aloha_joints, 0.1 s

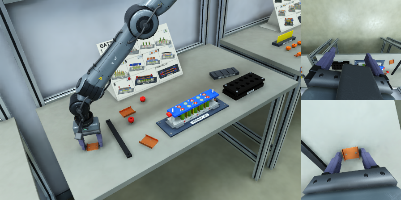R joints -3 58 -81 18 -6 40 -87, 24 -776 16, 0 0 -100, -19 -98 0, 60. L joints 115 -8 -125 114 -46 8 -152, 318 -39 328, 0 0 -100, 0 -100 0, 94. Torso joints 690. Base. Camera 794 -750 747, -77 24 -59, 35 93 -8
[2.004, -0.142, -2.187, 1.989, -0.796, 0.147, -2.660, 1.00, -0.056, 1.018, -1.419, 0.312, -0.098, 0.704, -1.527, 0.64, 0.690, 0.000, 0.000, 0.000]

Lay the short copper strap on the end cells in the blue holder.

[2.004, -0.142, -2.187, 1.989, -0.796, 0.147, -2.660, 1.00, -0.052, 1.003, -1.424, 0.286, -0.096, 0.716, -1.525, 0.21, 0.690, 0.000, 0.000, 0.000]
